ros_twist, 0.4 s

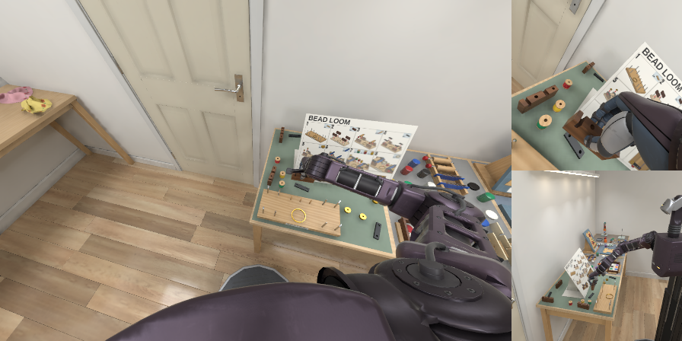R 469 -248 138, 0 0 -100, 94 -33 0, 13, tips 13 25 104, 20 50 105, 5 51 105, -9 36 47, -18 35 43. Base. Head -8 55. Camera 122 -13 701, 57 -8 -82, -14 -99 0

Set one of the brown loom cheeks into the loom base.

twist: {linear: {x: -0.017, y: -0.016, z: 0.001}, angular: {x: 0.00, y: 0.00, z: 0.00}}
gripper: {position: 0.000}
thumb: {thumb_x: 0.000, thumb_y: 0.000, thumb_z: 0.000}
index: {index_x: 0.000, index_y: 0.000, index_z: 0.000}
middle: {middle_x: 0.000, middle_y: 0.000, middle_z: 0.000}
ring: {ring_x: 0.000, ring_y: 0.000, ring_z: 0.000}
little: {little_x: 0.000, little_y: 0.000, little_z: 0.000}
cmd_vel: {linear: {x: 0.000, y: 0.000}, angular: {z: 0.000}}
head: {pan: 0.00, tilt: 0.00}
